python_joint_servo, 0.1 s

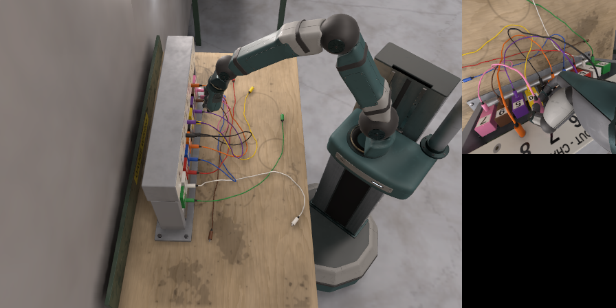R joints 65 27 104 26 -129, 276 -541 259, -14 -80 -58, 47 47 -75, 2, tips 20 34 106, 18 57 108, 7 45 62. Torso joints 703. Base. Camera 906 157 1340, -40 -36 -84, -67 74 0
arm.servo_j([1.130, 0.467, 1.809, 0.460, -2.252])
arm.gripper.move(0.002)
arm.move_thumb(0.020, 0.034, 0.106)
arm.move_index(0.018, 0.057, 0.108)
arm.move_middle(0.007, 0.045, 0.062)
torso.move(0.703)
base.move(0.000, 0.000, 0.000)

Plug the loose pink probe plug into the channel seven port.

arm.servo_j([1.128, 0.476, 1.793, 0.466, -2.254])
arm.gripper.move(0.000)
arm.move_thumb(0.020, 0.041, 0.102)
arm.move_index(0.020, 0.050, 0.104)
arm.move_middle(0.007, 0.045, 0.063)
base.move(0.000, 0.000, 0.001)
